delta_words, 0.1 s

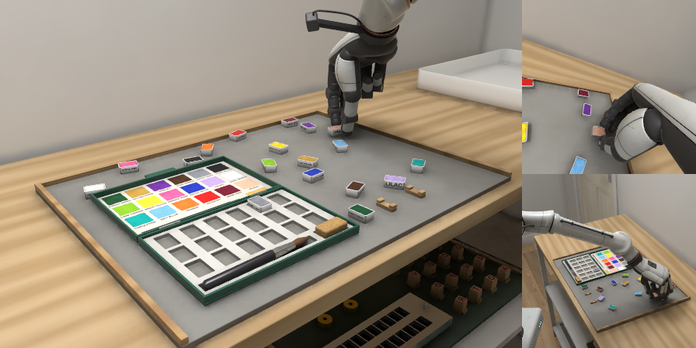R 155 305 922, 0 100 2, -9 -2 100, 14, tips 21 48 176, 34 84 178, 9 84 177, -14 57 88, -30 56 79. Base. Camera 339, 0 41 91, 100 1 0

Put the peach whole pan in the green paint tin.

R left 2 up 12 near 2 ccw 1 close 14t501504499i499497499m500500500r500500497l500501498
